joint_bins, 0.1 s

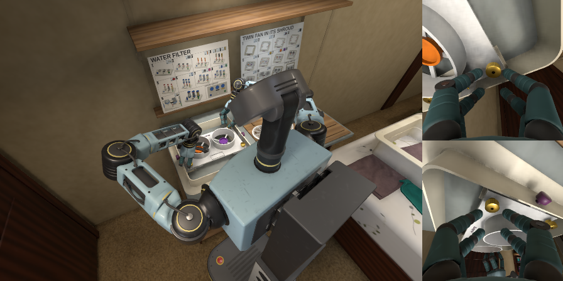R joints 78 54 -81 77 -68 83 6, 520 -249 91, -11 47 -88, -97 -24 0, 30, tips 18 -23 131, 19 23 131, -19 21 130, -19 -21 130. L joints 103 22 -112 106 -93 80 -139, 445 70 76, 16 18 -97, -74 67 0, 31, tips 19 23 131, 19 -23 131, -19 -21 131, -19 21 130. Torso joints 649. Base. Camera -133 283 828, 59 -37 -72, -58 -81 -6

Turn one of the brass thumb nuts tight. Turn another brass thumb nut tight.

131 115 125 112 123 144 89 70 128 128 128 128 128 128 128 128 128 128 128 128 129 124 126 125 132 130 142 70 128 128 128 128 128 128 128 128 128 128 128 128 128 128 128 128
